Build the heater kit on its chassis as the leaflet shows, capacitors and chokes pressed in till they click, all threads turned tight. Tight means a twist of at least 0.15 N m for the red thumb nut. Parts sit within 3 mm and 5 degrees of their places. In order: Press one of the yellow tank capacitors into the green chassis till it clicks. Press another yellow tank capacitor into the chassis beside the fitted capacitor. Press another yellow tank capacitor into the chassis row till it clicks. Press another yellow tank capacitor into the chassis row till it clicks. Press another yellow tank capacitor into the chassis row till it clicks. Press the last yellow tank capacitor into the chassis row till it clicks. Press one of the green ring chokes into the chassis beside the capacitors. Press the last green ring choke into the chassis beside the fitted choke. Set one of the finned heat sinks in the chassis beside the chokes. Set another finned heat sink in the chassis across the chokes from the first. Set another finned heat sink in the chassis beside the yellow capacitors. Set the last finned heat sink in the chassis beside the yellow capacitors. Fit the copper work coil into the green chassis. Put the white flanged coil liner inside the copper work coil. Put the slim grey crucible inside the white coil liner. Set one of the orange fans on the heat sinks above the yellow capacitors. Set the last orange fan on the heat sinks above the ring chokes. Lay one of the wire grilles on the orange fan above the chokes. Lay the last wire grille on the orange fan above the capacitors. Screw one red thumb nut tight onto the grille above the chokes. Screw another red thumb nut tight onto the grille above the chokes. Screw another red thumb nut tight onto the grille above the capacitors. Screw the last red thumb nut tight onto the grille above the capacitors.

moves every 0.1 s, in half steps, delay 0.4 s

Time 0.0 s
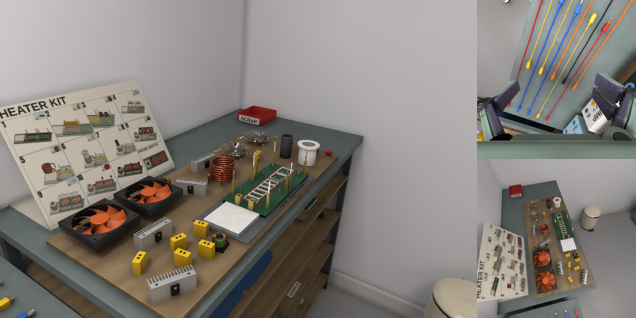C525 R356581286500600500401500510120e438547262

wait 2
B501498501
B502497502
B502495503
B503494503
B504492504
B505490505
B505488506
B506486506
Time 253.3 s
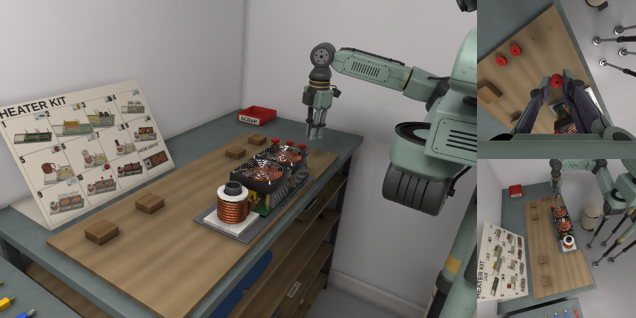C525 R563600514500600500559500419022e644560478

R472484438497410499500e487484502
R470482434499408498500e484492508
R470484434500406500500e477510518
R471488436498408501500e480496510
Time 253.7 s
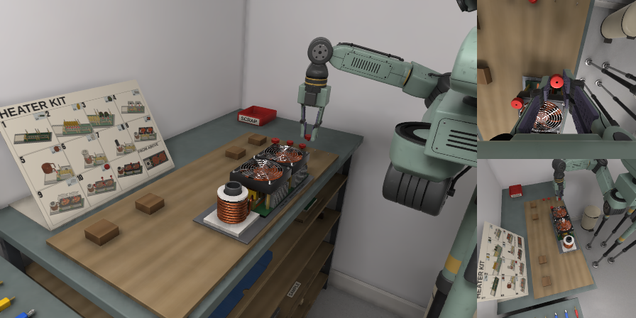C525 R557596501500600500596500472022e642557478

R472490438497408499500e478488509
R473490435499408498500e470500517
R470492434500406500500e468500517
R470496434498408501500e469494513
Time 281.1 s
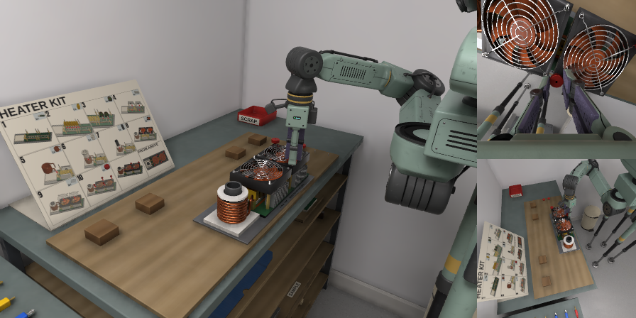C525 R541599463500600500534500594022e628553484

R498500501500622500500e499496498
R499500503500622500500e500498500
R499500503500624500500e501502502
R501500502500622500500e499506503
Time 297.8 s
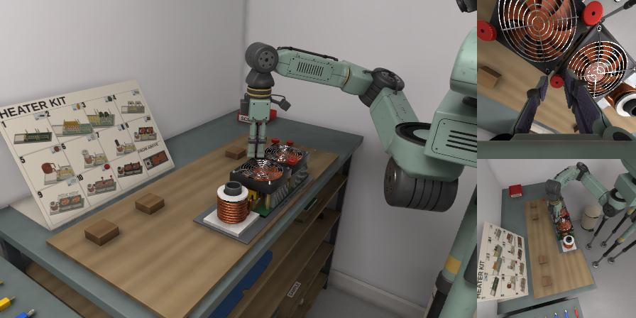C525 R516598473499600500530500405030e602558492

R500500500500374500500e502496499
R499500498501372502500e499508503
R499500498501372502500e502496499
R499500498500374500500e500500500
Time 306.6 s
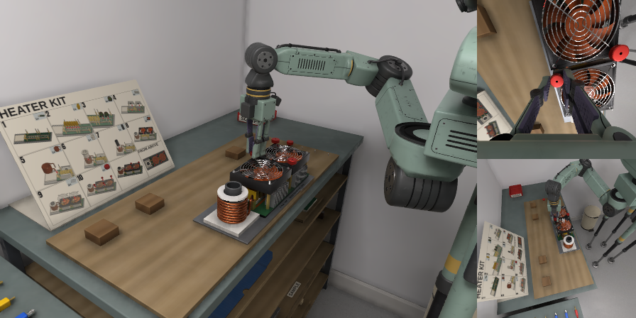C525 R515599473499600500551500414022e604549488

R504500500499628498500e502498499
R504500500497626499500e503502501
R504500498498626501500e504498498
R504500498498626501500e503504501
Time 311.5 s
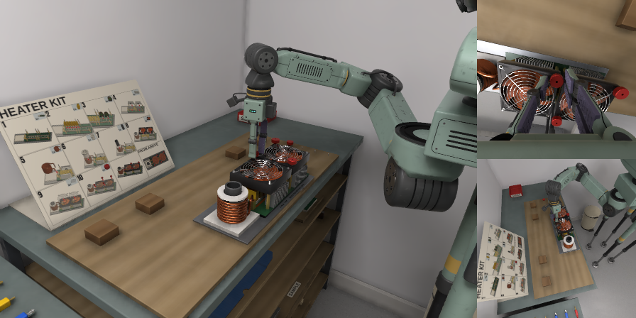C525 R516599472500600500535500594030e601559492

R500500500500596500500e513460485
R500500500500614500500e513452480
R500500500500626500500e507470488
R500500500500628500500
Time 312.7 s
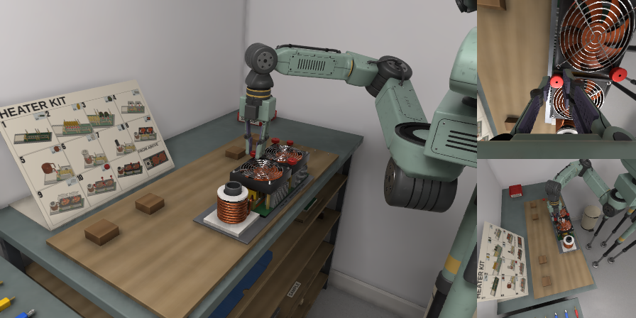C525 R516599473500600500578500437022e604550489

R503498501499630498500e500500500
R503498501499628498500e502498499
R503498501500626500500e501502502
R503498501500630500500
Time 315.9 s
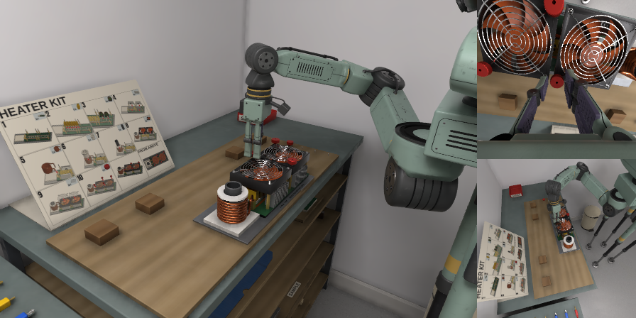C525 R516599473500600500483500401030e602559492

R498500501500376500500e496506502
R500500500502376499500e499494498
R499500498500376500500e496504502
R499500498500376500500e502496499
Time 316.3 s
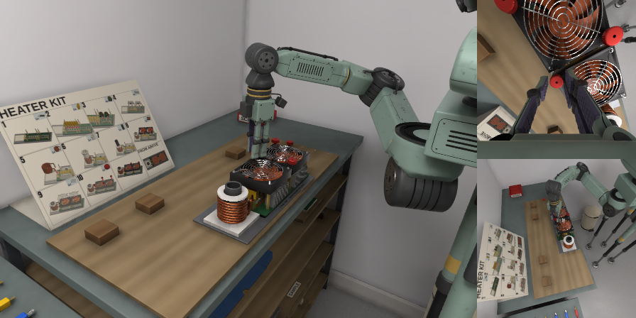C525 R516599473499600500564500423030e602559492

R499500498500376500500e498502501
R502500499500374500500e504494498
R502500499500376500500e503502501
R502500499501376502500e504496498
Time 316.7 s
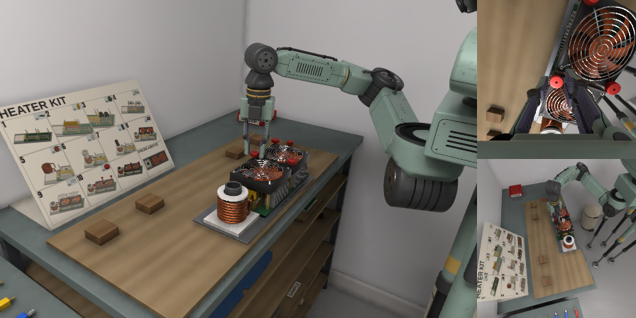C525 R516599473500600500600500500030e601559492

R500500500501376502500e497512504
R500500500500386500500
R500502500500426500500e490524507
R500500500500470500500
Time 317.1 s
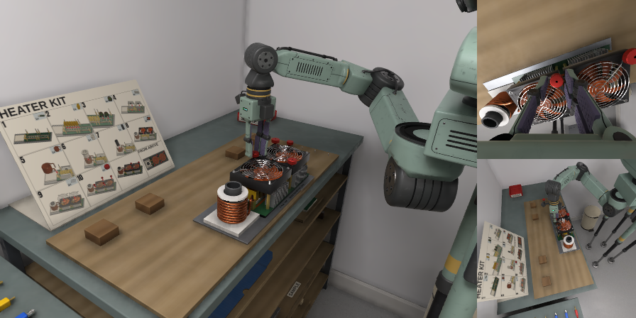C525 R516599472500600500563500578030e602558492

hold
hold
R500502500500510500483
R500502500500520500500
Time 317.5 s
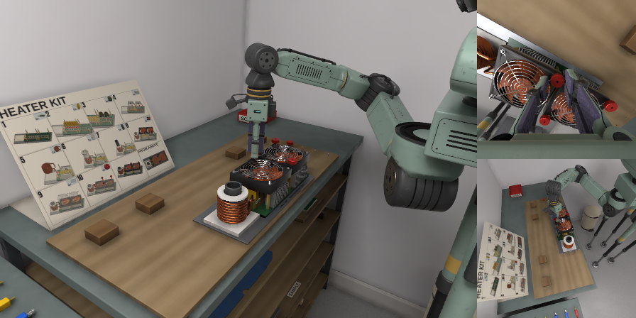C525 R516599472499600500503500600030e601562493

R500500500500544500500
R498500501500568500500e507474492
R499500498500594500500e511458486
R502498499500612500500
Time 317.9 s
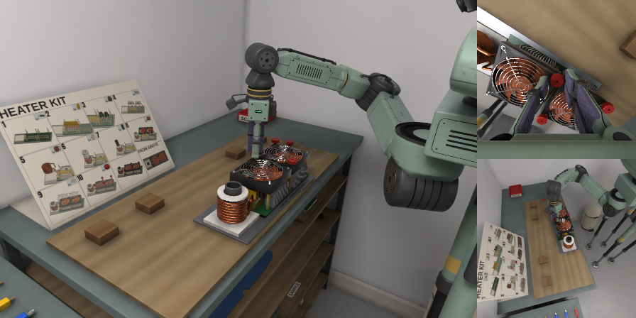C525 R516599472500600500506500600029e601562493

R502498499500622500500e513450480
R500498500499624498500e507466488
R500498500497624499500
R500498500498622501500e501494497
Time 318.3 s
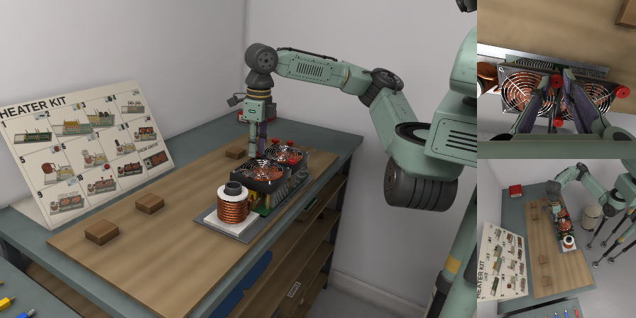C525 R516599473499600500555500583022e603555491

R500498500500622500500e501494497
R500498500500624500500e499506503
R500498500500622500500
R500498500500624500500e500500500
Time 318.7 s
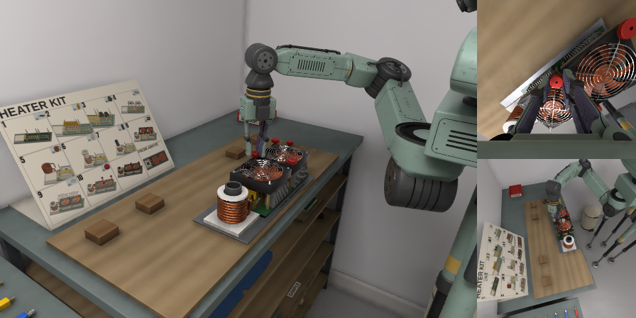C525 R516599473500600500599500511022e604550489

R501498502500626500500e501504502
R501498502500626500500e501506502
R501498502500626500500e501504502
R503498501498622501500e504496498
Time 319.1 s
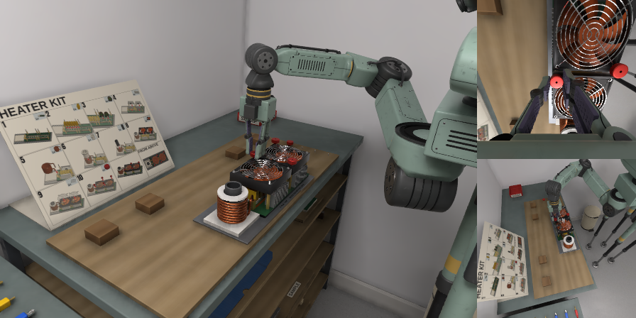C525 R516599473500600500573500432022e604549488

R503498501498624501500e503502501
R503498501500626500500e502500499
R503498501500622500500e498504501
R503498501500622500500e501494497
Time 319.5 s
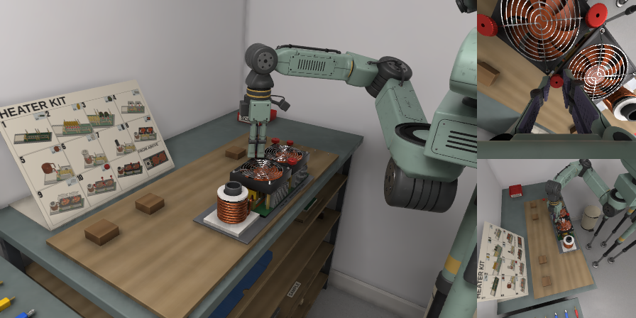C525 R516599473500600500493500400022e604550489

R503498501498626501500e501494497
R503498501498624501500e502500499
R503498501498626501500e504496498
R502498499500626500500e501504502
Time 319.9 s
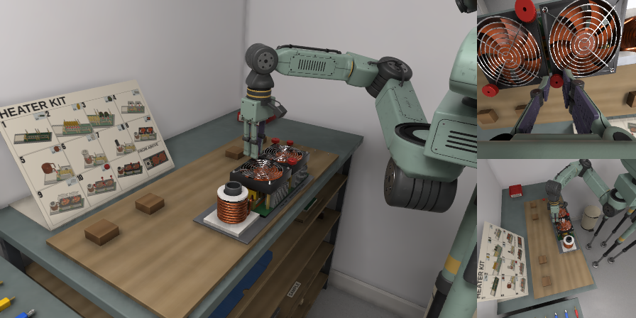C525 R516599473500600500419500441022e604550489

R502498499500626500500
R502498499500616500500
R504498500500580500500
R504498500
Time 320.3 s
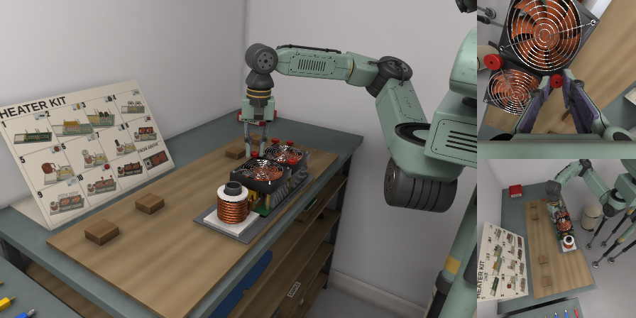C525 R516599472499600500403499524022e604550489

R504498500499508498500
hold
hold
R504498500499502498512
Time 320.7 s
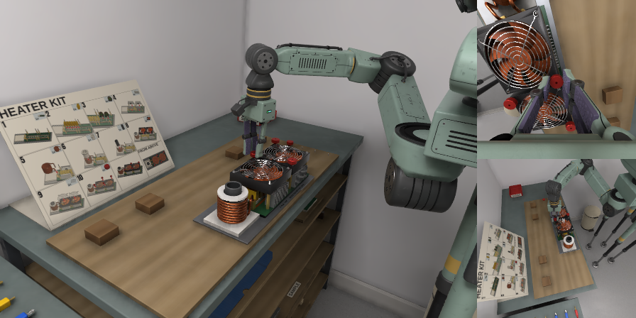C525 R515599472499600500437499578022e605546487

hold
hold
hold
hold
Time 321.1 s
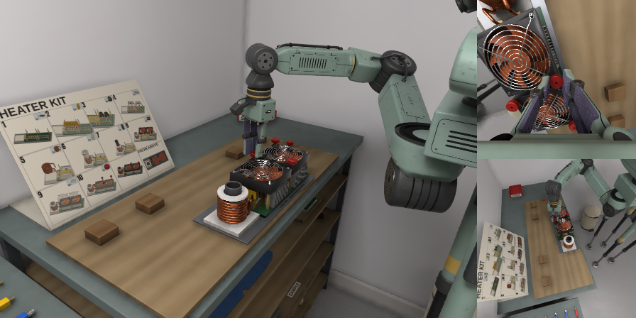C525 R515599472499600500438499579022e605546487

hold
R499484498
R501468502500498500500
R506462513500490500500
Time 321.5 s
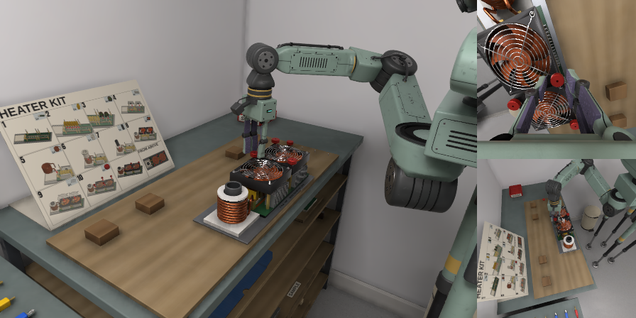C525 R516599473500600500439500579034e605546487

R513466527500476500500
R523478551500456500500
R531488569500438500500
R538498584500428500500e531544514
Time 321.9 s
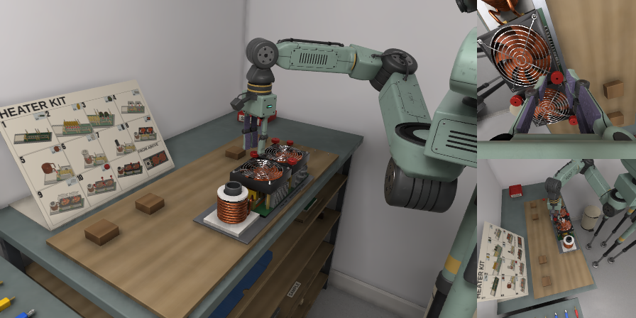C525 R516594473500600500437500578034e605545486

R539504585500424500500e530542512
R541508585502422499500e529538508
R539512585502420499500e529516499
R539514585502422499500e528512498
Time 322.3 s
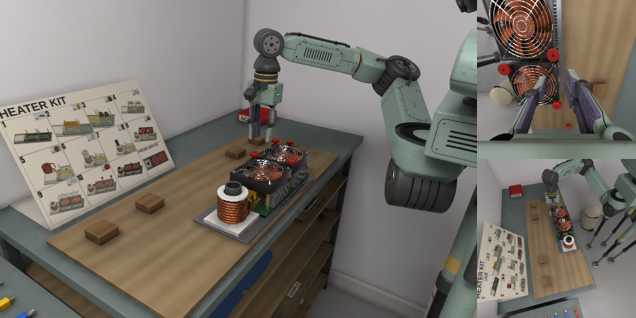C525 R522591486499600499412500548034e610552488

R539514585502424499500e527508496
R539518585502424499500e522506496
R540522587502422499500e515512499
R538522584501424502500e513510500
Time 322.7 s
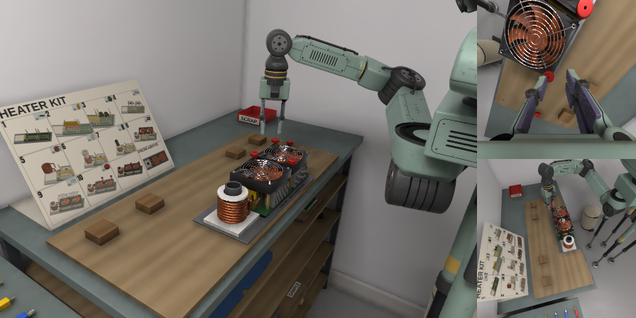C525 R530593504500600499400500494034e616557489

R538526584500424500500e511508499
R538526584503424501500e505512502
R538530584503424501500e499524507
R538536584502424499500e495530509
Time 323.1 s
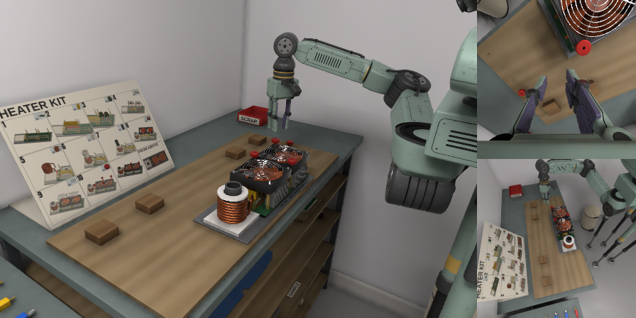C525 R539597521500600499417499444034e620559489

R536538578502428499500e490530511
R530542570502434499500e489530510
R524544555503448501500e496526506
R515542535503466501500
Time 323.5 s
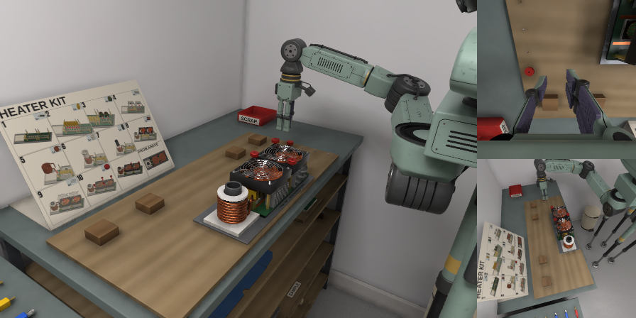C525 R547603539500600499457499410034e620563490

R507532519502482499500
R502518508502492499500
hold
hold
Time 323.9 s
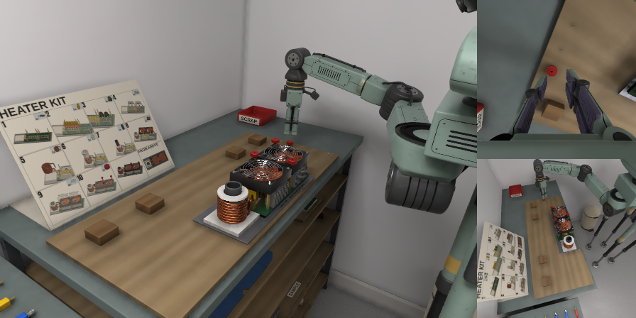C525 R552612551500600499493499400034e618569492

hold
R500514500
R500528500
R502536499
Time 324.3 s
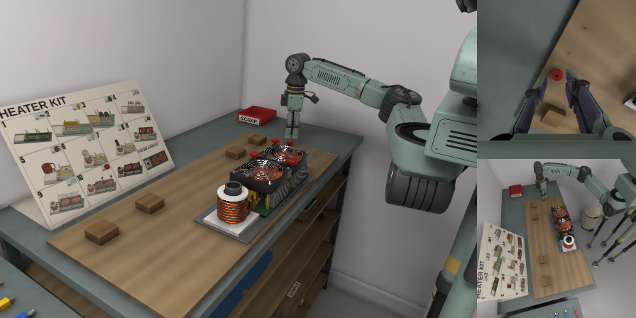C525 R552614552500600500497500400034e618570492

R500530500
R500520500
hold
hold
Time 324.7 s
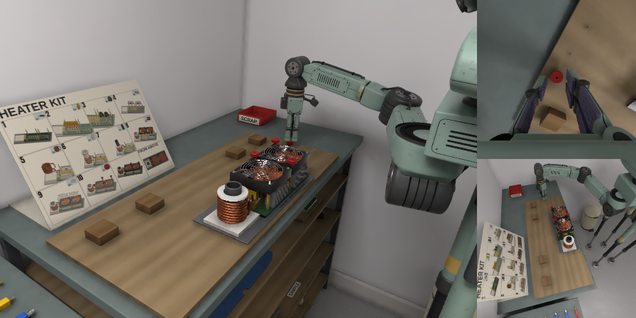C525 R552619552500600500497500400034e619573492

hold
R500500500500500500479
hold
hold
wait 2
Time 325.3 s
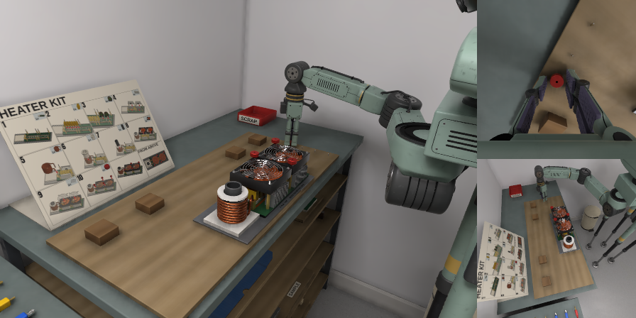C525 R552621552500600500497500400034e619574492

hold
hold
hold
hold
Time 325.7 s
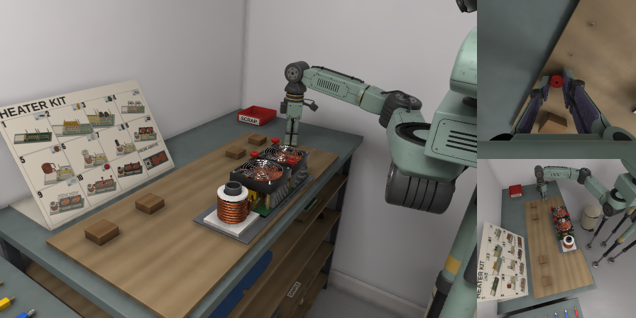C525 R552621552500600500497500400023e619574492

hold
hold
hold
R500484500
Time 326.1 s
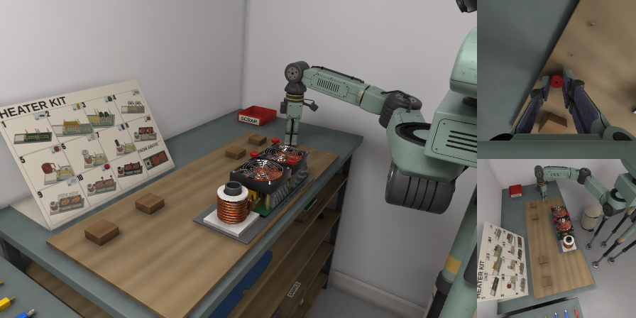C525 R552621552500600500497500400022e619574492

R498464496500498500500e498476496
R497446484500486500500e502468495
R492442466500472500500e509468491
R487442446500452500500e515470490
R482446431500436500500e521454483
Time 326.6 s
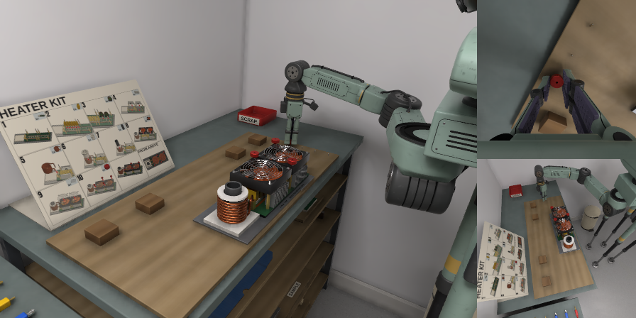C525 R552618551500600500497500400022e619572492

R480452421498428501500e521458483
R481462416497426499500e516474488
R480468417497426499500e513492494
R480470417497426499500e511480490
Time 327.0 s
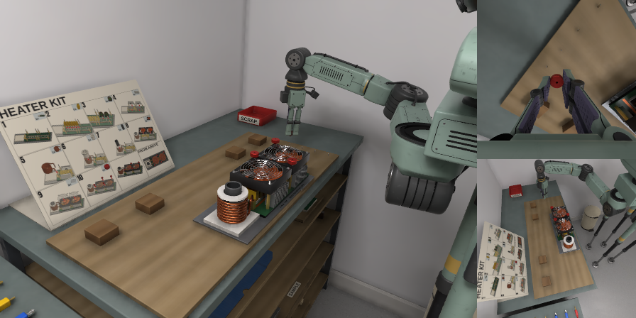C525 R550606541500600501528501404022e622565490

R477470416498424501500e509468487
R477474416498424501500e506474488
R480476417500424500500e500488496
R480478417499424498500e496502502
